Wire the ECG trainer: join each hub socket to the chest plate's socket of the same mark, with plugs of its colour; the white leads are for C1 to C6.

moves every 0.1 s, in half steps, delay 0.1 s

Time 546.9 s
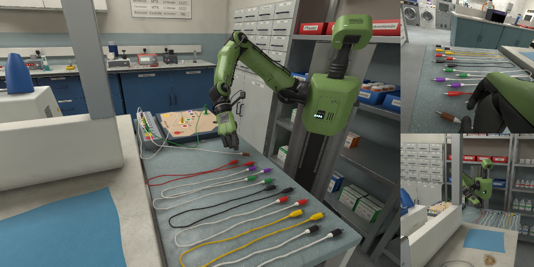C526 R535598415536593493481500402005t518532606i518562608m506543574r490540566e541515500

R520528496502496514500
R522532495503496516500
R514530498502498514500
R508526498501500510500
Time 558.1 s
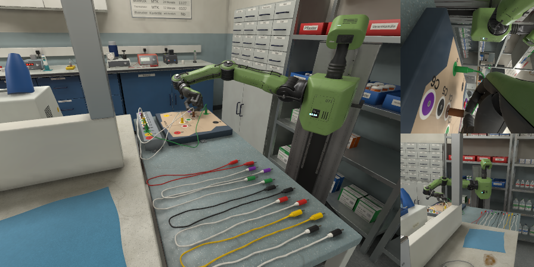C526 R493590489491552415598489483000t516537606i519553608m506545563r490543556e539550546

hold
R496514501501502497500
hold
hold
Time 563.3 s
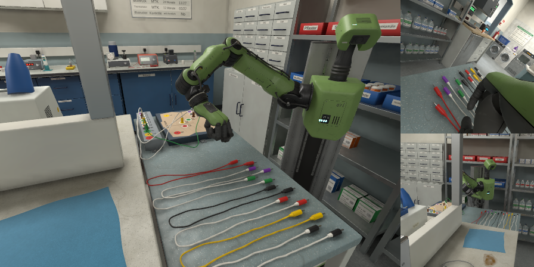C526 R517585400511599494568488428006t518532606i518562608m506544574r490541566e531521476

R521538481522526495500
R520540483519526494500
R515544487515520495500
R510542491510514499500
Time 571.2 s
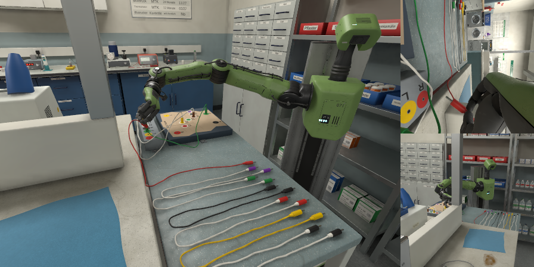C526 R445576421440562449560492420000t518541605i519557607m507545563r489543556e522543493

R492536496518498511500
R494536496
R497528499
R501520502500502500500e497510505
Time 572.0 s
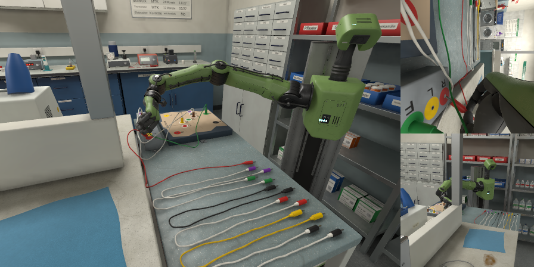C526 R444586420437563455560502420000t518541605i519557607m507545563r489543556e521544491

R500506500
hold
hold
R503500501500498500500
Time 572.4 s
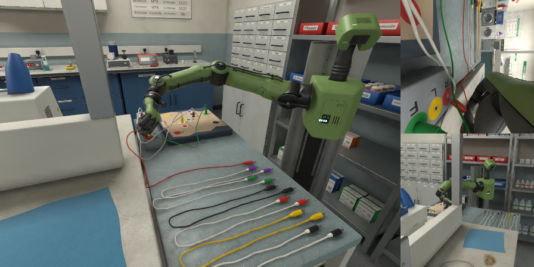C526 R443587421437563455560502420000t518541605i519557607m507545563r489543556e521544491

R505496503500496500500
R508494506500492500500
R511492509500490500500
R514492510499488498500
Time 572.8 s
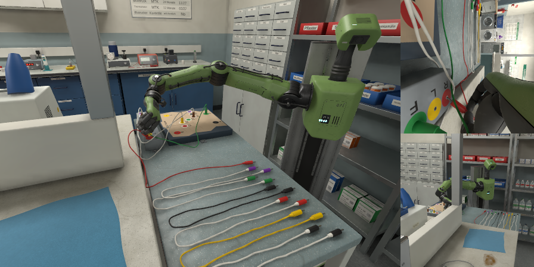C526 R445586421439563452563503423000t517541606i519557608m507545563r489543556e521544491

R514494512501488497500
R514496512501486497500t503513492i503487492
R516500511501486497500
R517504513501486497500
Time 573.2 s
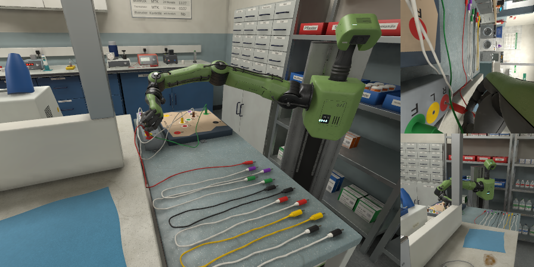C526 R448584423444564447570502429000t517541605i518557608m507545563r489543556e521544491

R514506510501488497500
hold
R503502501
hold
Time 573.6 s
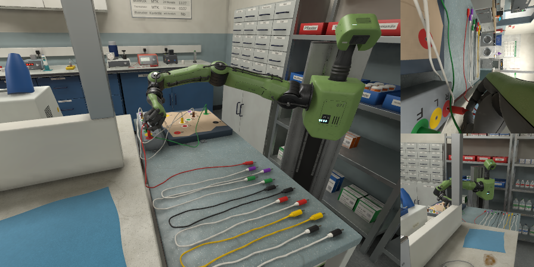C526 R450585425448565444574502433000t517541605i518557609m507545563r489543556e521545492

hold
R500506500499500503500
R500512500497498503500
R500516500
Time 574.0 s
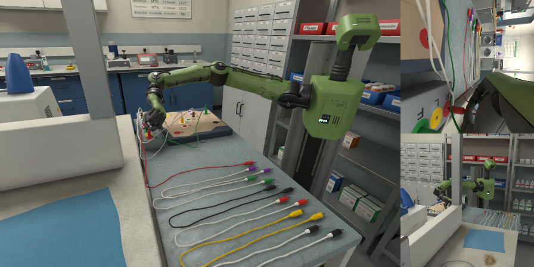C526 R450585425448564443575502434000t517541605i518557609m507545563r489543556e521545492

R498520501500500500500
R497522499
R497524499500502500500
R498518501
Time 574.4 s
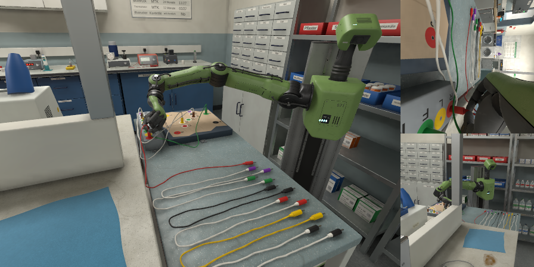C526 R450587425447563443575503433000t517541605i518558609m507545563r489543556e521546493

hold
hold
R500508500501498497500t503511494i503487492m500500501r500499501
R500500500t502503498i502494496m500499505r501498504
R499500498t501494501i500501498m500499509r501499505
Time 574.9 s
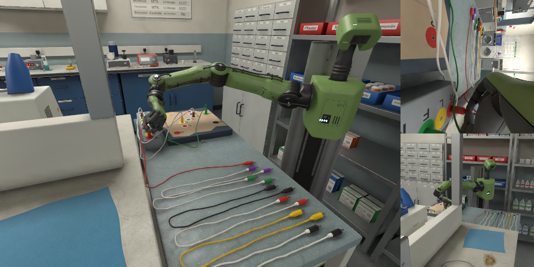C526 R450587425447563443575502433000t517541605i518558609m507545563r489543556e521547493

R504496501500498500500t501491502i500504499m500501507r501498507
R516482510500492494500t500490503i499505500m500500506r500498507
R531466517499486485500t500494501m500500502r500499505
R548452505504488473500t500498499i500501500m499500502
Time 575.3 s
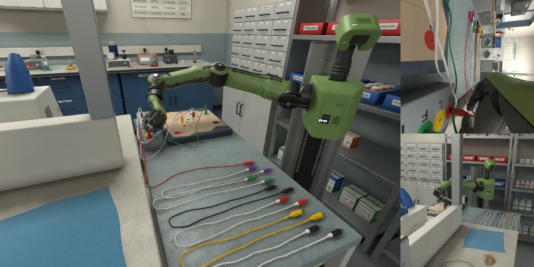C526 R451585426450564442577501436004t518533607i518561607m507544572r490540564e521546493

R561446486510492465500t500501499m499500501
R567450468514496464500
R574460457516498465500
R576468448519502467500
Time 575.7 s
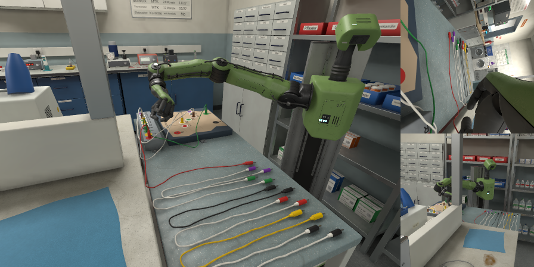C526 R464576424470576443579487440006t517532606i518562608m506544574r490540566e522540490

R580472442521504468500
R583478437524508469500
R585484437525512473500
R584486435526516477500
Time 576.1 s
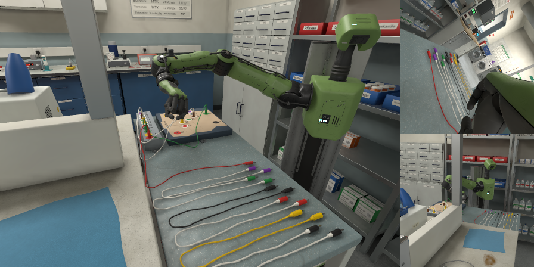C526 R481570412488589457573478435006t517532606i518562608m506544574r490540566e525531486

R582488435527518481500
R579492439527520485500
R569496446523520488500
R542498467513514494500
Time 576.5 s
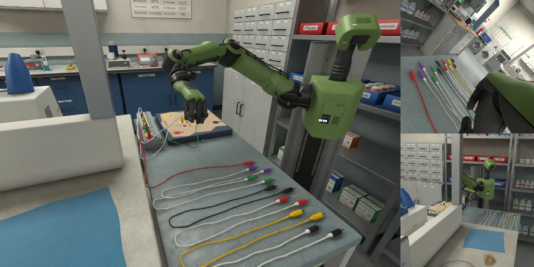C526 R498568399497597477561483422006t517532606i518562608m506544574r490540566e531520479

hold
hold
R499500503
R504502501501500497500
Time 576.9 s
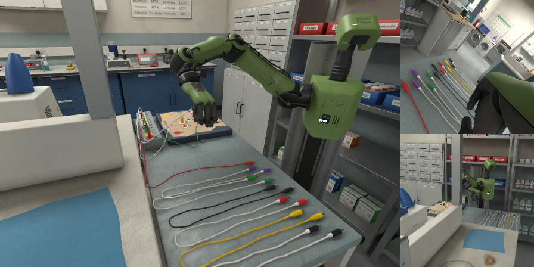C526 R503568395499598482555486418006t517532606i518562608m506544574r490540566e533517477

R521512500505504490500
R538524500511508482500
R551532502515510476500
R558538502517512474500
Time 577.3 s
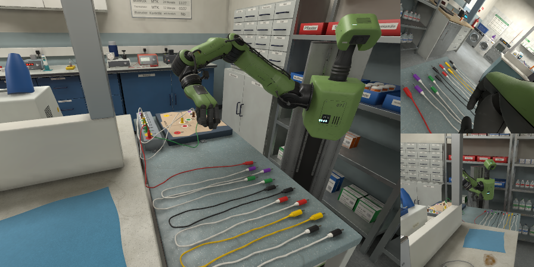C526 R508571395505599486552486416006t517532606i518562608m506544574r490540566e533517477

R559544502519514473500
R558546504519514473500
R558548502521516474500
R556550503521518474500
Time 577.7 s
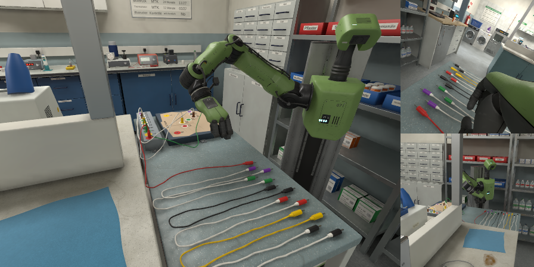C526 R521579396523597498541488410006t517532606i518562608m506544574r490540566e532518478

R553556502522518476500
R547560503518518479500
R536558501515516487500
R523552501510512492500
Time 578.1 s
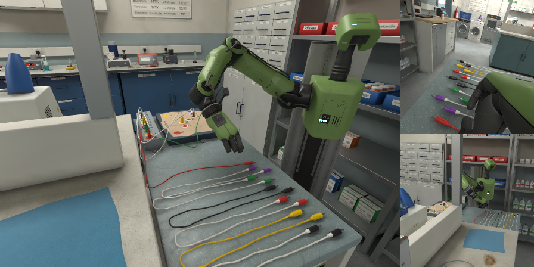C526 R532591397540591508527496404006t517532606i518562608m506544574r490540566e530521477

R511532501505506496500
hold
hold
hold
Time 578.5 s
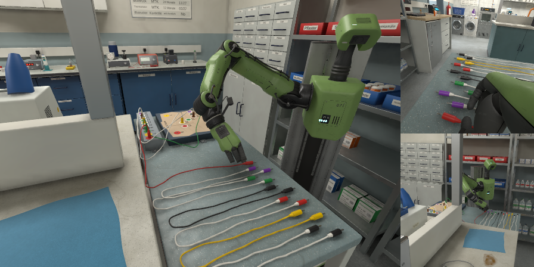C526 R535598397544589510522500402006t517532606i518562608m506544574r490540566e529523476

hold
hold
R509514503501504496500
R519526506503508491500
R520532508503510489500
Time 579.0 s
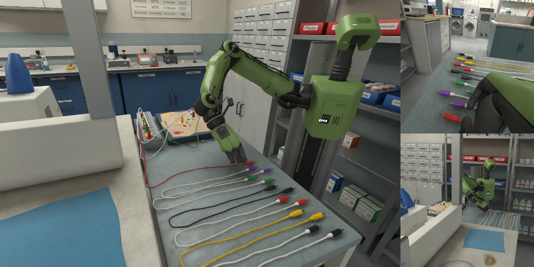C526 R537600398546588509520500402006t517532606i518562608m506544574r490540566e529524476

R515530506501508491500
R507528502501506497500
R504522501
hold
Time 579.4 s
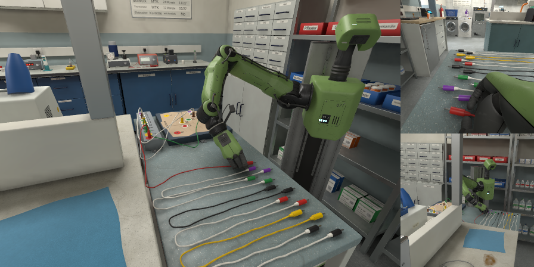C526 R539606399551586508515500401006t517532606i518562608m506544574r490540566e526528478

hold
R500502500
hold
Rt500504501i500496501
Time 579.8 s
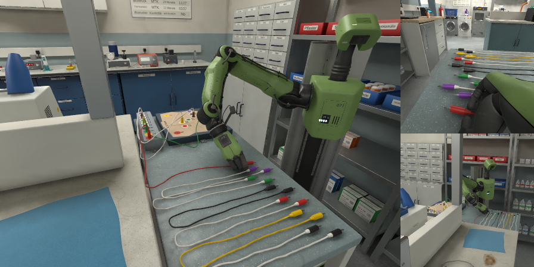C526 R540606399550586508515500401005t518532606i518562607m506544574r490540566e526528477

hold
Ri500495500
Rt499502500i500495500
Ri500495500
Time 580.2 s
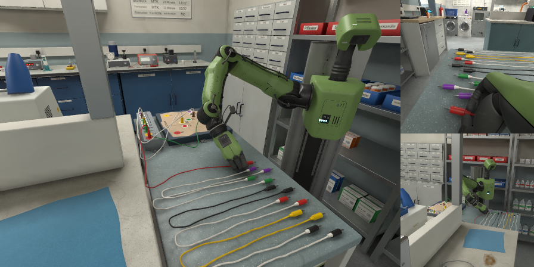C526 R540606399550586508515500401000t518536607i518558608m506544574r490540566e526528477

Rt499502500i500495500
Rt500501498i501497498r500500499
Rt501506495i502493495m500500497r500500497
Rt501511492i502489492
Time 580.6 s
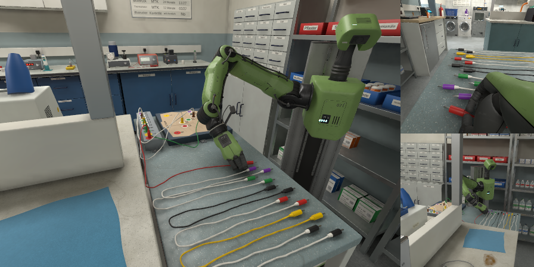C526 R540606399550586508515500401000t518536606i519555608m506544574r490540566e526528477

Rt501509495i502492495m501500497r500500497
Rt500509496i500491495m501500497r500500497
Rm500500497r500500497
R498494501t501505498i499495498m500500497r500500497
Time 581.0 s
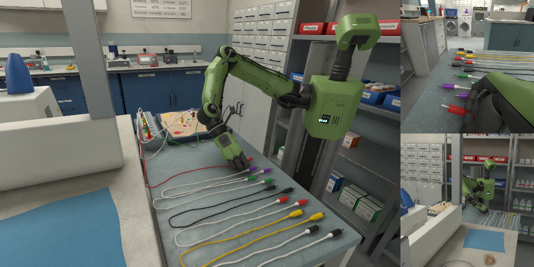C526 R540606399550586508515500401000t517538605i520553606m507544569r490540562e526528477

R496476499499498498500i501495498m500500497r500500497
R490456501497494497500t501505498m500500497
R480440504488486502500m500500497r500501498
R471434507480478509500r500501498
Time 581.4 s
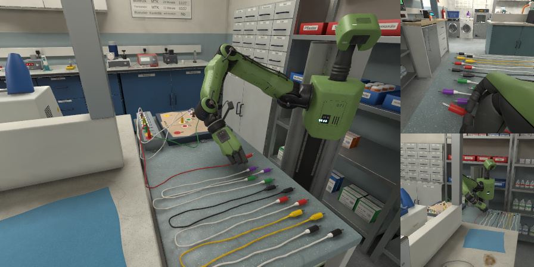C526 R538600399551586508518498402000t517537606i520553607m506544565r490540558e527527478

R463434510475474512500m500501498
R458436512473476515500r500501499
R454438513474478517500
R450442514474478517500
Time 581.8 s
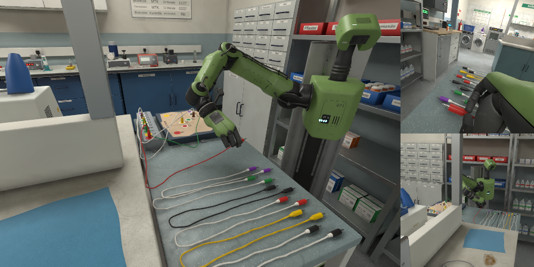C526 R529587401541591500536483408000t517537606i520553607m506545563r490542556e528525483

R449444517473480519500r499501499
R447446517473480519500
R447450519473482521500
R445454520474484523500
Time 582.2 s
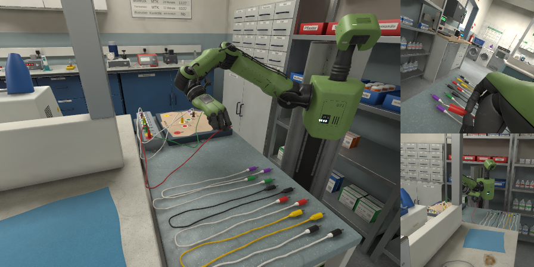C526 R518575404529595486552472419000t517537606i520553607m506545563r489543555e528525486

R442458521474484523500
R441464526475484525500
R440474530475484525500
R442484534474482523500
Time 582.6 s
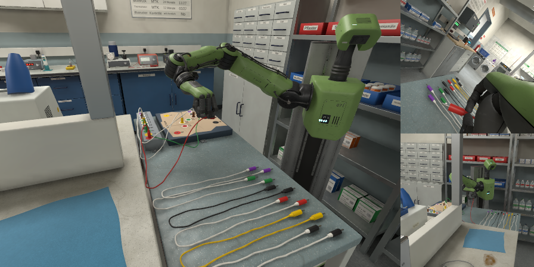C526 R505567408515594470566468432000t517537606i520553607m506545563r489543555e528526488

R449494538475482521500
R456498540475480521500
R459502541475480521500t501506497i500494497
R462502544475480521500
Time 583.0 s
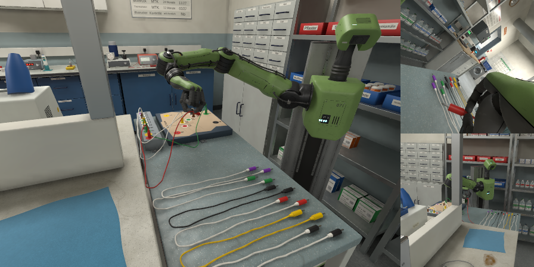C526 R494565416506589454579468448000t517537606i520553607m506545563r489543555e526530491

R464506545475480521500
R464506545473480521500
R464510545473482521500
R467512547473484521500
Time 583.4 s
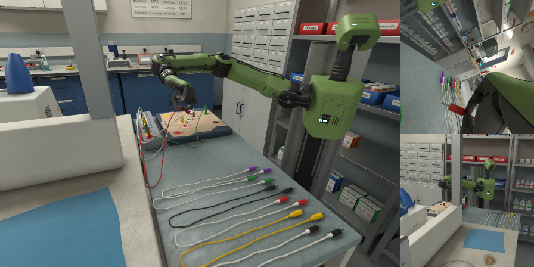C526 R486566425500578438590473466000t517537606i519553607m506545563r489543555e524536493

R467516547474484523500
R470522543474486523500
R473532538472486524500
R479542532474486523500
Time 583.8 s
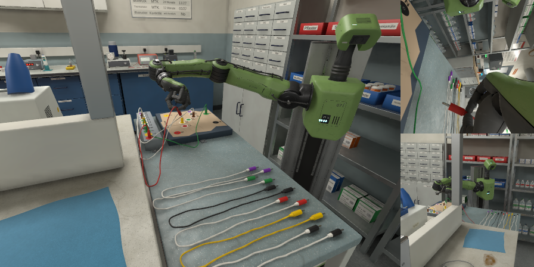C526 R479569434496564423597483481000t517537606i519553607m506545563r489543555e523542495

R486550521480488517500
R495546510487492511500
R499526503
hold
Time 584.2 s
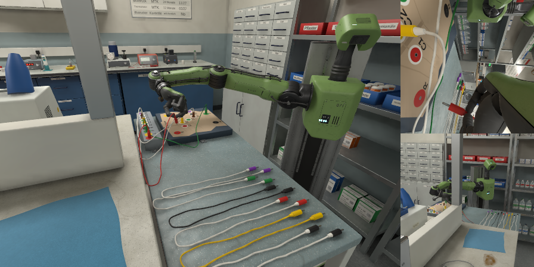C526 R476578437496553415599492490000t517537606i519553607m506545563r489543555e521550497

hold
hold
R500500500
R501504502501498502500
R502518506500494506500
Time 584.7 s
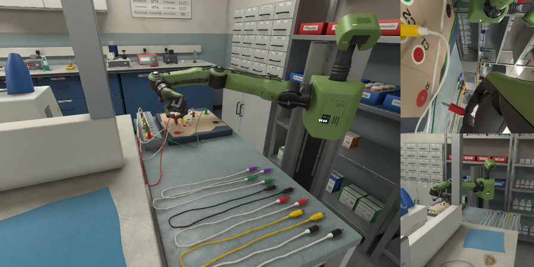C526 R476579437496553415599492490000t517537606i519553607m506545563r489543555e521550497

R502530508500492506500
R502530506501494504500
R501524502
R500518500
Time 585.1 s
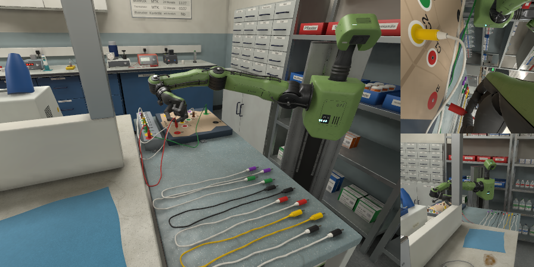C526 R477584439498553415600495494000t517537606i519553607m506545563r489543555e521551497

R500514500
R500512500
R500510500500500500500
R500508500
